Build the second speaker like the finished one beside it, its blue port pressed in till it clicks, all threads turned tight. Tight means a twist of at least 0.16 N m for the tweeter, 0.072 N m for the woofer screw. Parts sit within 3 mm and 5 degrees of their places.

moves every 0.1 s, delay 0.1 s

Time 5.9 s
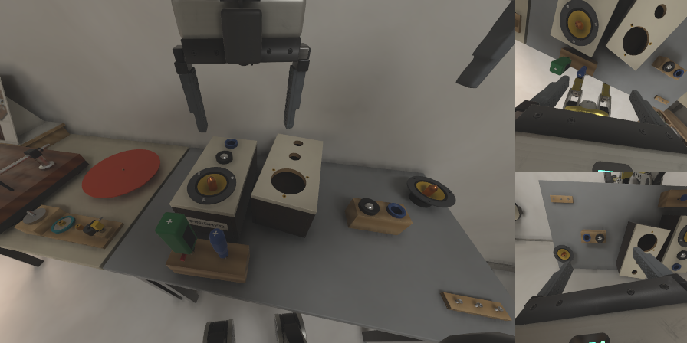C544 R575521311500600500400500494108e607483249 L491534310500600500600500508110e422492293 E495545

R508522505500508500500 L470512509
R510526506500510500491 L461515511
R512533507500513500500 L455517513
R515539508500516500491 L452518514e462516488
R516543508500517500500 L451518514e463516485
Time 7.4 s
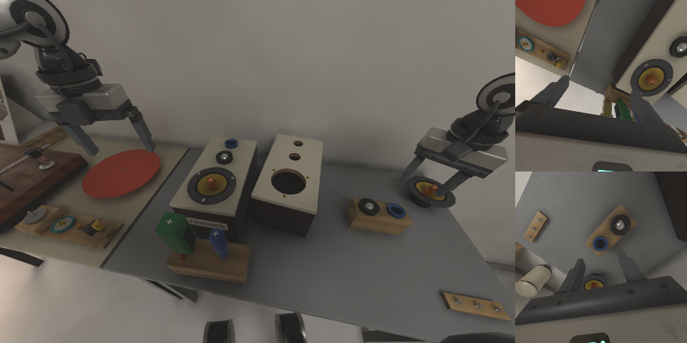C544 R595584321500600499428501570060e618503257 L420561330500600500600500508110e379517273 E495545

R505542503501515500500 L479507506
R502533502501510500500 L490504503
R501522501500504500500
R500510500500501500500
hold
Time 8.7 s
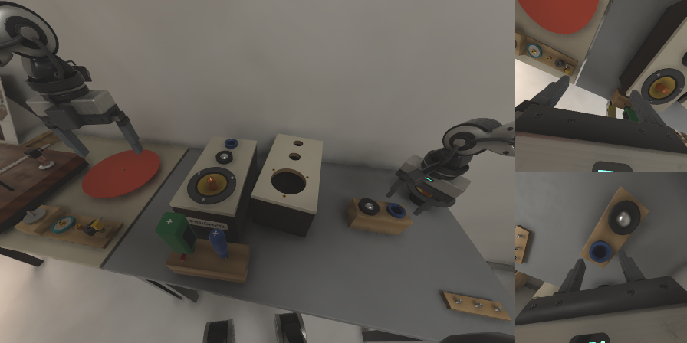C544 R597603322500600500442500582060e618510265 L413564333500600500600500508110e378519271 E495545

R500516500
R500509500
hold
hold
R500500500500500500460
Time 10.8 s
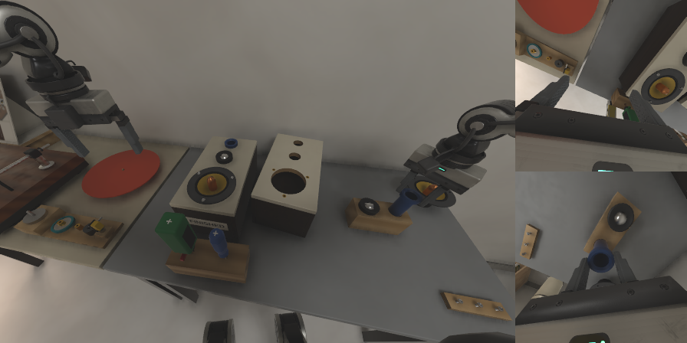C544 R597590322500600500442500582044e618506259 L413564333500600500600500508110e377518271 E495545

R500473500
R501486500
hold
hold
hold
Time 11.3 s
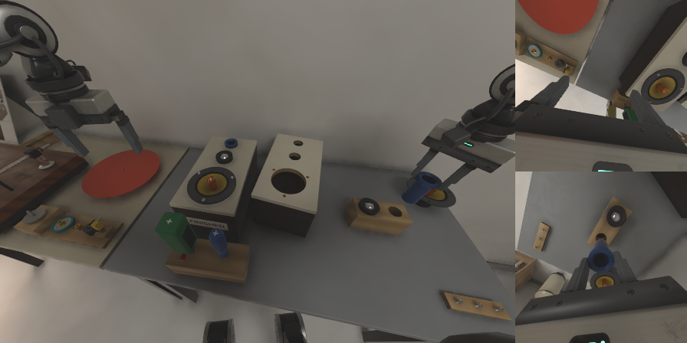C544 R597578322500600500442500582044e617502256 L413564333500600500600500508110e377518271 E495545

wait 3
R502500499500501500500
R505499498500503500500
R507498497500504500500
R509499496500504500500e505507492
R510499495500505500500e507512490
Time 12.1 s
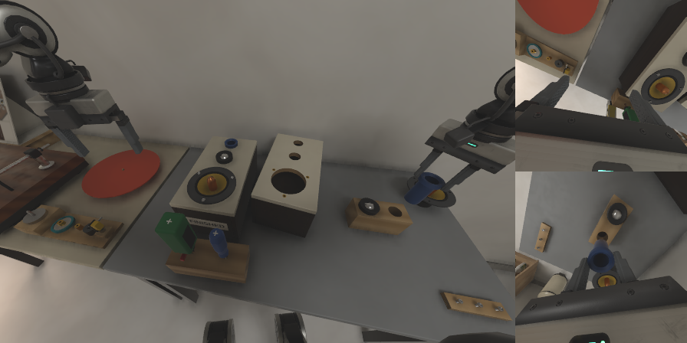C544 R599577321500600500445500584044e618502254 L413564333500600500600500508110e377518271 E495545

R510500495500506500500e508515490
R510501495500506499500e508518491
R508503495500506499500e508523493
R505504496500505500500e508528494
R502504498500504500500e507529497
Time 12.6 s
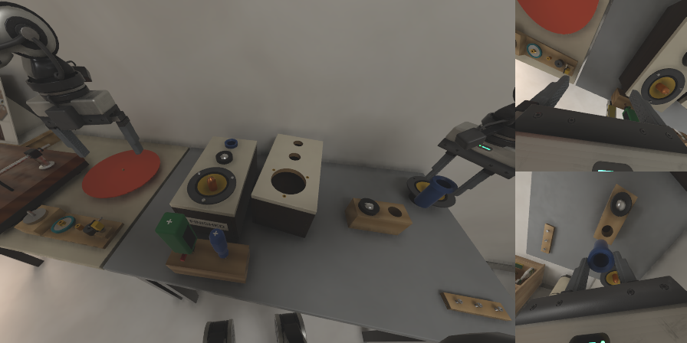C544 R604578318500600500454500589044e622511249 L413564333500600500600500508110e377519271 E495545

R500503499500503500500e506529498
R498504500500502500500e504525500
R496504502500502500500e502522505
R494504503e502520506
R493503504e500517509
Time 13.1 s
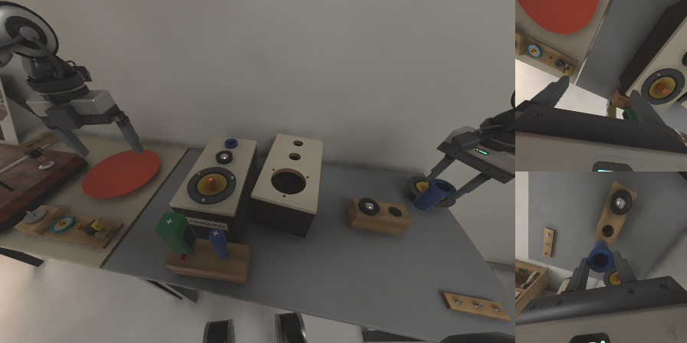C544 R603580318500600500460500591044e625528249 L413564333500600500600500508110e377519271 E495545

R491502506500499500500e499516510
R489501508e499516513
R487500509500498500500e498514515
R485499510500497500500e497511517
R484496512500496500500e496505519 Le500500499
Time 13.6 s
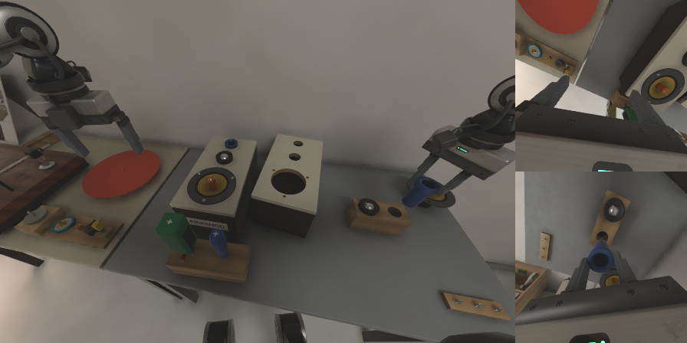C544 R598581322500600500458500591044e624535255 L413564333500600500600500508110e377519271 E495545

R484493513500496500500e495502521
R483490514500495500500e495500520
R484489513500495500500e494499520
R485487513500495500500e494496519
R486486512501496500500e494495517
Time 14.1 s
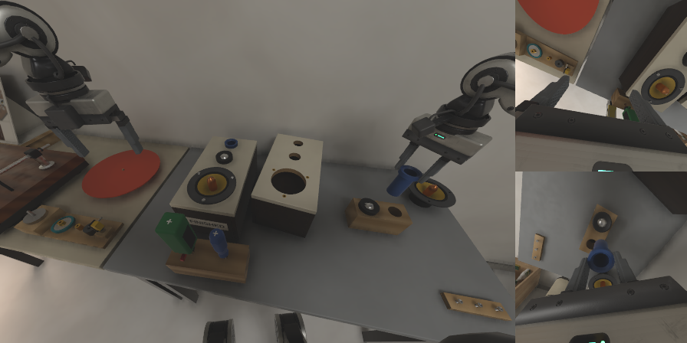C544 R590577328500600500451500587044e621536265 L413564333500600500600500508110e378518270 E495545

R488485511501496500500e494493516
R490486509500496500500e494493515
R491486509500497500500e495493513
R492487507500498500500e495492510 Le500500500
R494487506500498500500e496492507
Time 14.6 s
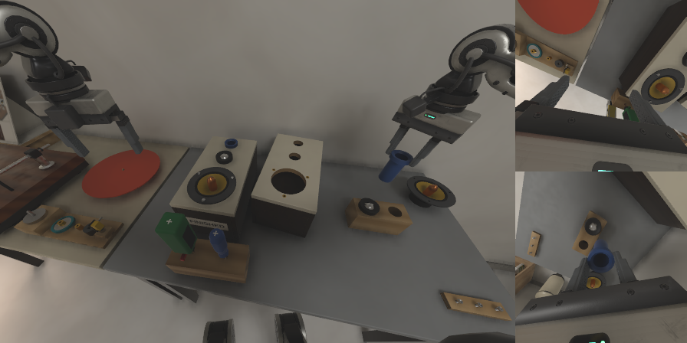C544 R583570334500600500444500583044e618532273 L413564333500600500600500508110e378518271 E495545

R495489505e497493505
R497492503500499500500e497495505
R498495502e498496503
R499497501
hold
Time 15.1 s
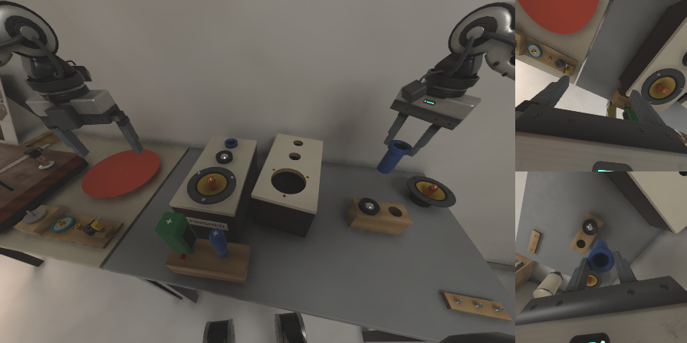C544 R581564336500600500443500582044e616529277 L413564333500600500600500508110e378518270 E495545

R500500500
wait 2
R493499506500499500500
R486498512
R481498517500499500500
R478497521500498500500
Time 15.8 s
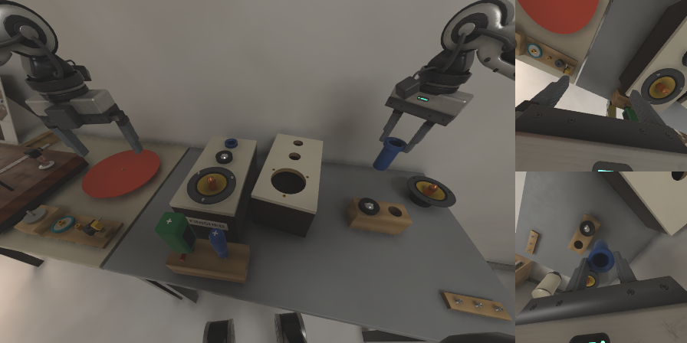C544 R577563340500600500442500581044e613528282 L413564333500600500600500508110e378518270 E495545

R471496527500498500500
R465496532500498500500
R462496535501497500500
R461496535501497500500
R461496535501497500500
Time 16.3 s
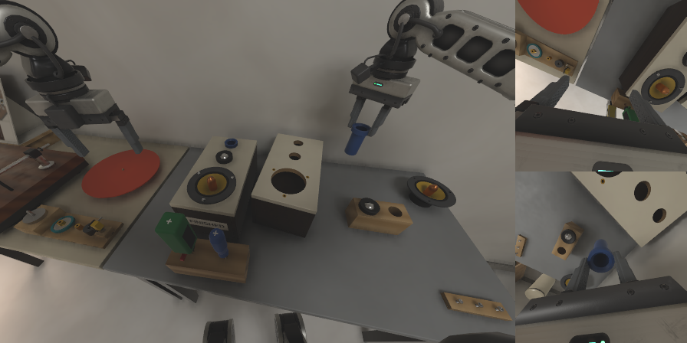C544 R560561356500600500438500579044e596526300 L413564333500600500600500508110e378518270 E495545

R461497536501497500500
R461498536501497500500
R462499535501498500500
R466502532501498500500
R473505526501498500500
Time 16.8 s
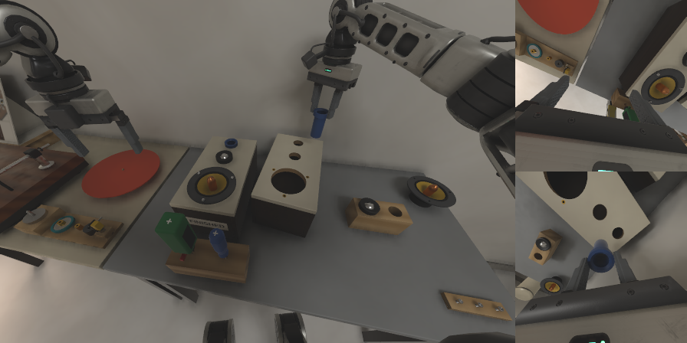C544 R539560375500600500435500576044e567522313 L413564333500600500600500508110e378518270 E495545

R484510516
R494513507
R500510502500500500500
L500500500
hold
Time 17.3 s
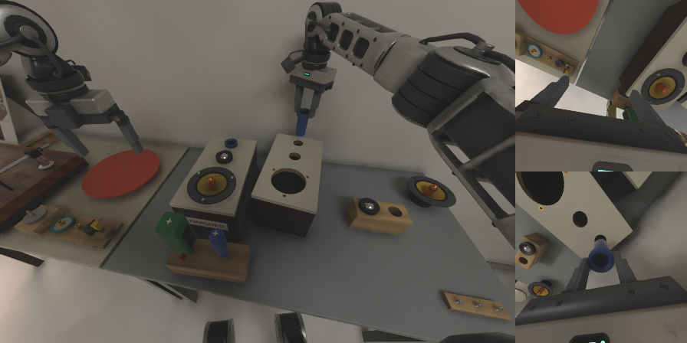C544 R533565381500600500433500575044e558523315 L413564333500600500600500508110e377518270 E495545

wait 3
R500500500
hold
hold
R500509499
R500517499
R501521499
R500519500
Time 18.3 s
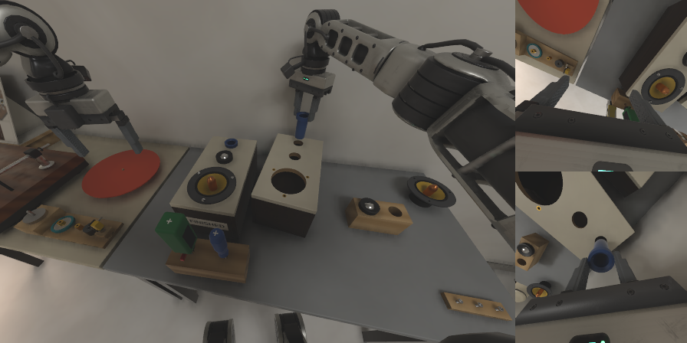C544 R533570381500600500433500575044e560526315 L412564333500600500600500508110e377518270 E495545

R500516500
R500514500
R500519500
R500526500
R500530500
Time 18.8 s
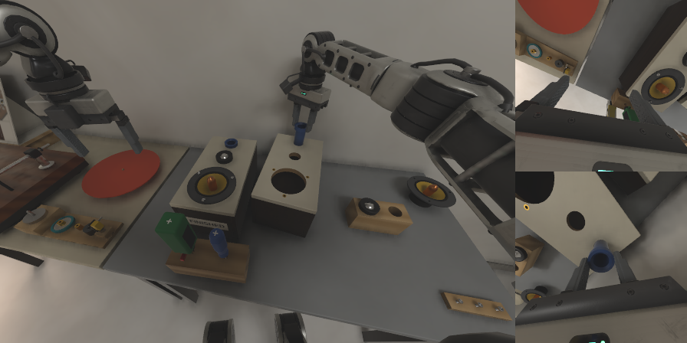C544 R533580381500600500433500575044e562531315 L412564333500600500600500508110e377518271 E495545

R500529500
R500522500
R500513500
R500506500
hold
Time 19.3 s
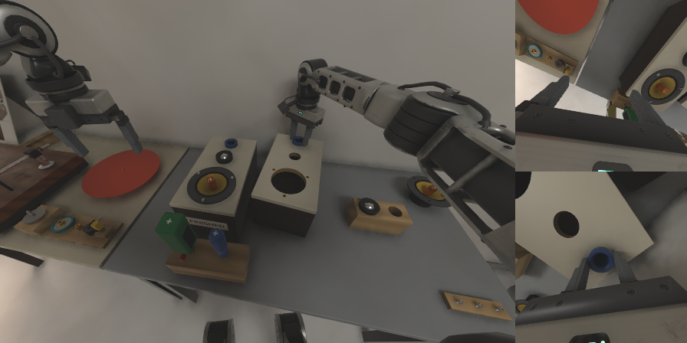C544 R533591381500600500433500575044e562536315 L412564333500600500600500508110e377518270 E495545

hold
R500505500
R500510500
R500514500
R501518500
R500521500
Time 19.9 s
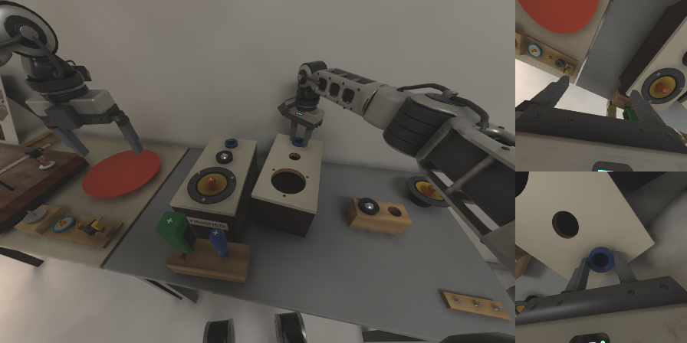C544 R533592381500600501433499575044e562537315 L413564333500600500600500508110e378518271 E495545

R500525500
hold
hold
R500519500
R500515500
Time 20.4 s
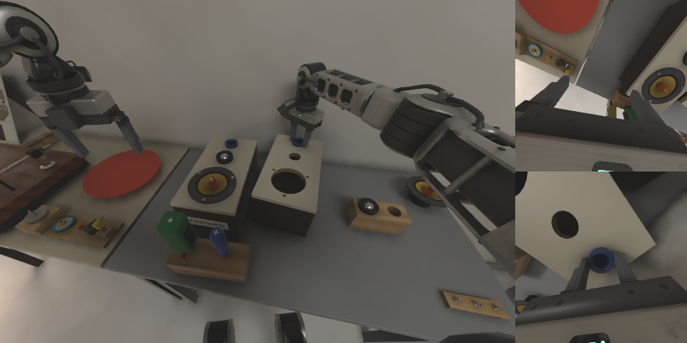C544 R533592382500600500433500575044e561537316 L413564333500600501600500508110e378518271 E495545

R500510500
R500505500
R500500500
R500497500
R500496500
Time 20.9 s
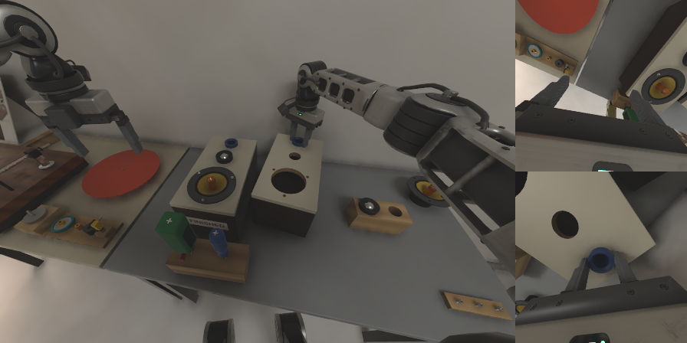C544 R533592381500600500433500575044e562536315 L412564333500600500600500508110e378518271 E495545

hold
hold
R500496500500500500514
hold
hold
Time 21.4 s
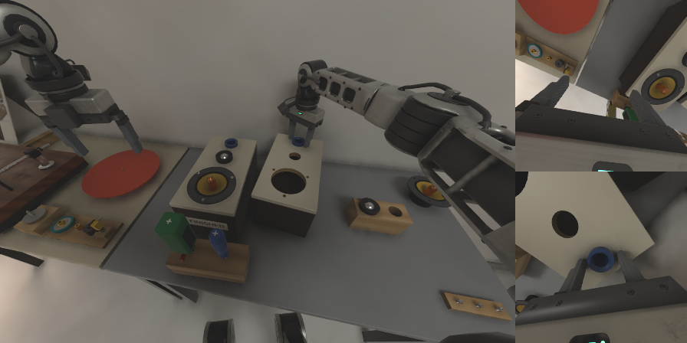C544 R533591381500600501433500575058e562536315 L413564333500600500600500508110e378518271 E495545

hold
hold
hold
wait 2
R500489499500499500500
R502479498
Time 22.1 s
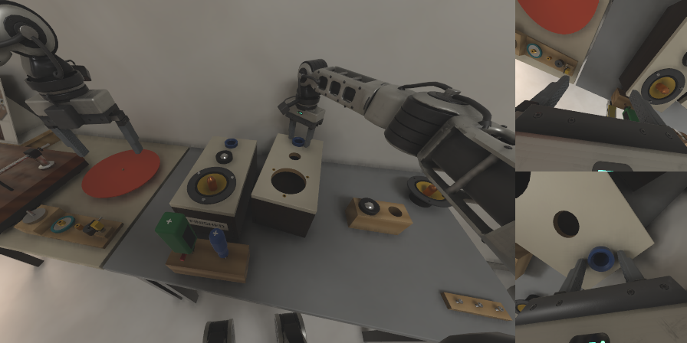C544 R533591381500600500433500575058e563535315 L413564333500600500600500508110e377518270 E495545

R507477491500499500500
R514483483500498500503
R524490472500497500500
R531497463499496500503
R535504458499496500500
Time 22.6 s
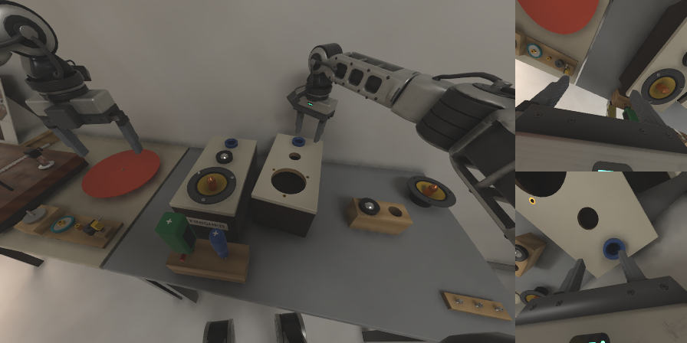C544 R541581371500600501430500572064e582533309 L413564333500600500600500508110e378518270 E495545

R536509457499496501500
R535512457499495501500
R535513457499495500504
R535514457499496500500
R535516458499496500500
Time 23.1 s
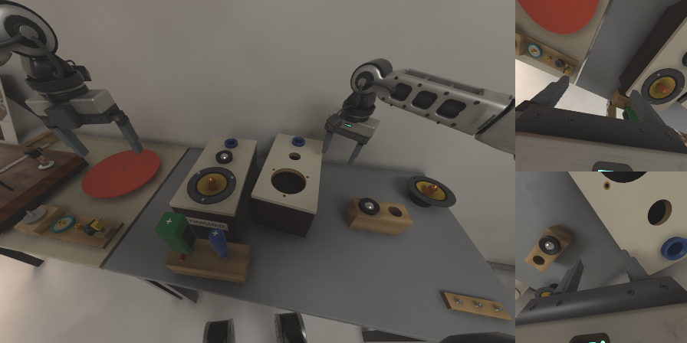C544 R560586348500600501424500565068e607536290 L412564333500600500600500508110e378518270 E495545

R535517458499495500500
R533517460500495500500
R527517467500496500500
R520516476
R512517486499499500500
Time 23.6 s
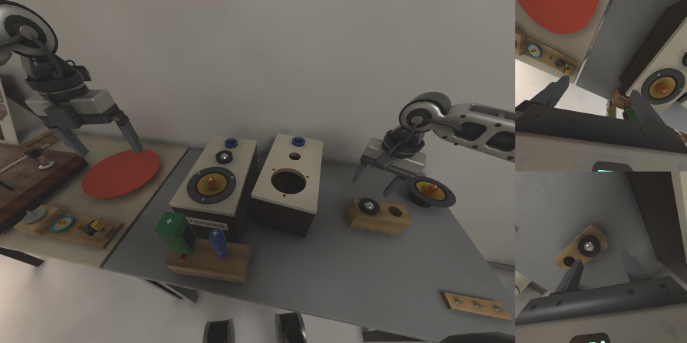C544 R576595328500600501420500559068e620536269 L412564333500600500600500508110e377518271 E495545

R505517494499499500500
R501511499
hold
hold
R500500500
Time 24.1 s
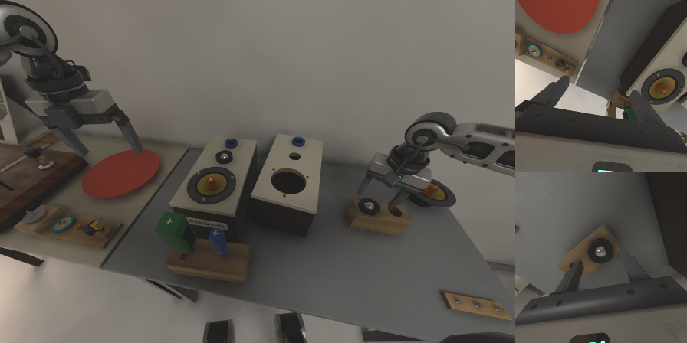C544 R579601325500600500419500559068e620537267 L413564333500600500600500508110e378518270 E495545

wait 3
R500506500
R500513500
R500518499
R500519499
R500515499
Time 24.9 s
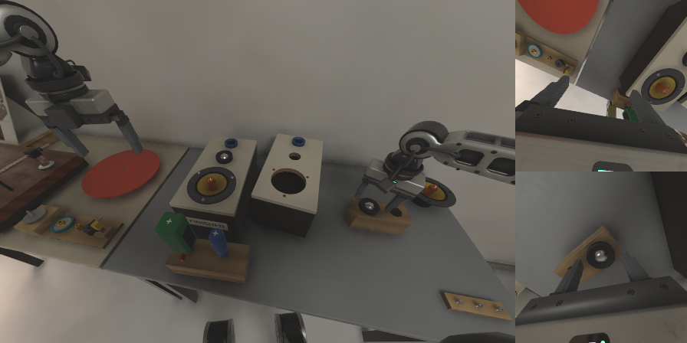C544 R578607325500600500419500559068e620538268 L413564333500600500600500508110e377518270 E495545

R500510500
hold
hold
hold
R500500500500500500460
R500500500500500500460
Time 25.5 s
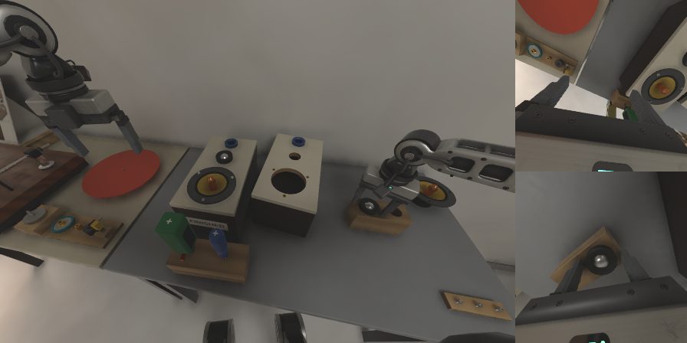C544 R578610325500600500419500559068e620539268 L413564333500600500600500508110e378518270 E495545

R500500500500500500460
R500500500500500500490
R500500500500500500490
R500500500500500500490
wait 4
R500490500
R499479501500499500500
R497472503500496500500
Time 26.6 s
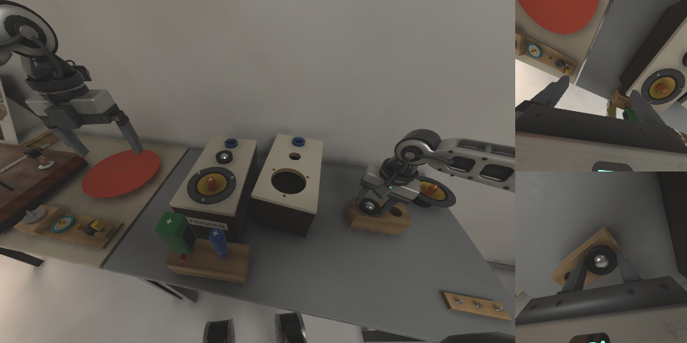C544 R578609325500600500419500559053e620539268 L412564333500600500600500508110e377518270 E495545

R493470505500492500500e498493506
R484472510500488500500e494493515
R477475516500485500500
R473479520500483500500
R472481521500482500500
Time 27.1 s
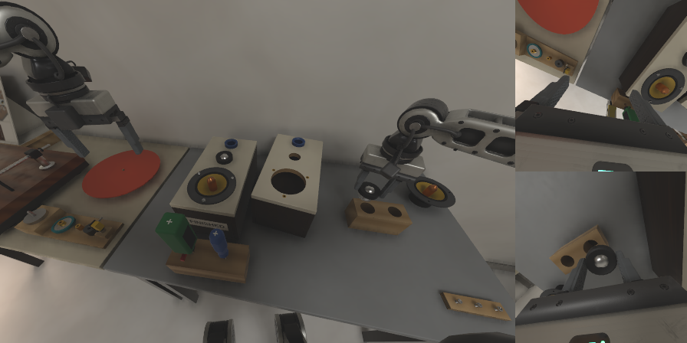C544 R572595329500600500410500544053e618536274 L413564333500600500600500508110e377518271 E495545

R471482521500482500500
R470482521501482500500
R470484522501482500500
R470485522500482500500
R470485522500483500500
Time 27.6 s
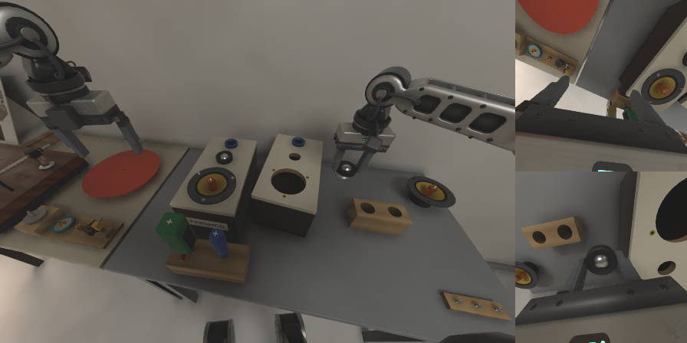C544 R557585341500600500401500511053e607536290 L413564333500600500600500508110e377518270 E495545

R469485522500483500500
R469485522500482500500
R469486522501482500500
R469487522501482500500
R470489522500483500500
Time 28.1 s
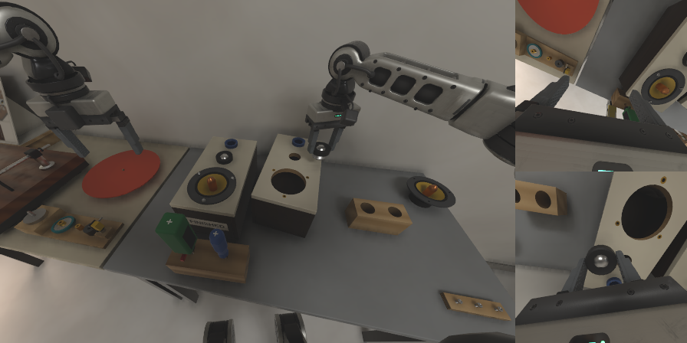C544 R538576355500600500403500474053e587532306 L413564333500600500600500508110e377518270 E495545

R474493519500485500500
R479498516501488500500
R487506510501492500500
R494511504
R499509501
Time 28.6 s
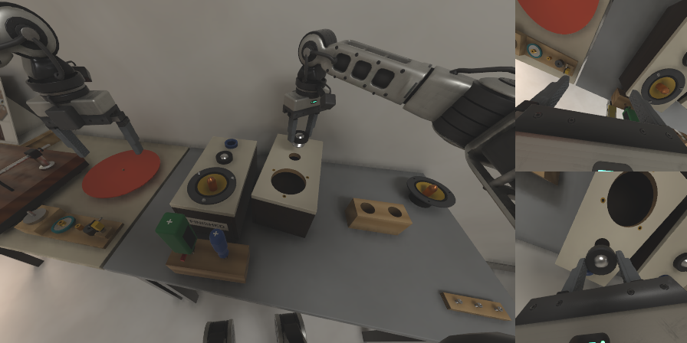C544 R528575363500600500411500454053e577531311 L413564333500600500600500508110e378518270 E495545

hold
R500500500
hold
hold
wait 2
R500508499
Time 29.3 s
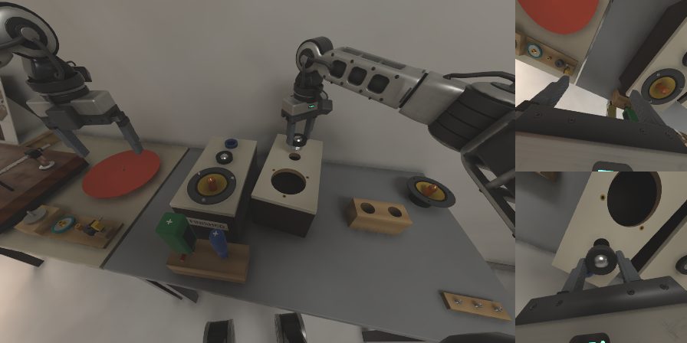C544 R527577363500600500411500454053e576532311 L413564333500600500600500508110e377518270 E495545

R500516499
R500520499
R500519499
R500515500
R500512500
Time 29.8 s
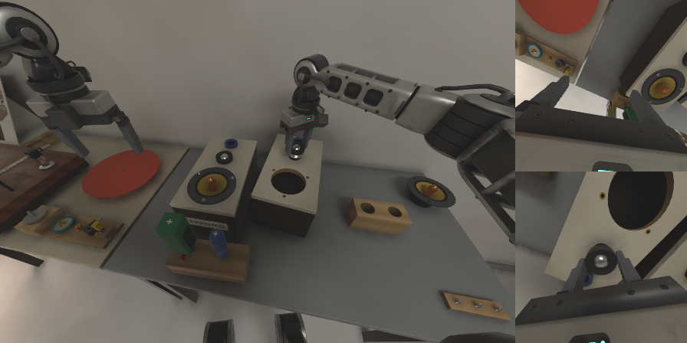C544 R527587362500600500411500454053e577536311 L412564333500600500600500508110e377518270 E495545

R500511500
R500511500
R500507500
R500502500500499500500
hold
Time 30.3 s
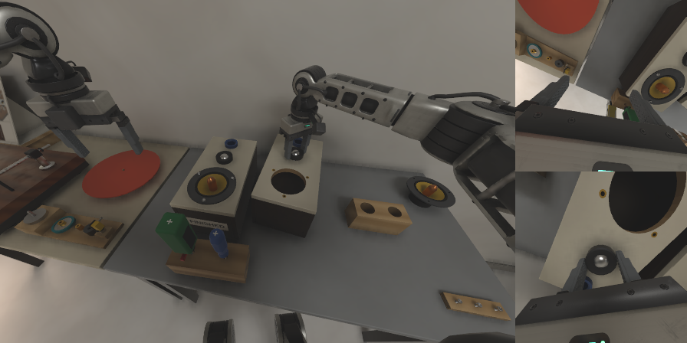C544 R527591363500600500411500453053e577538311 L413564333500600500600500508110e377518271 E495545

hold
R500502500500523500500
R500502500500545500500
R500502500500554500500
R500502500500555500500
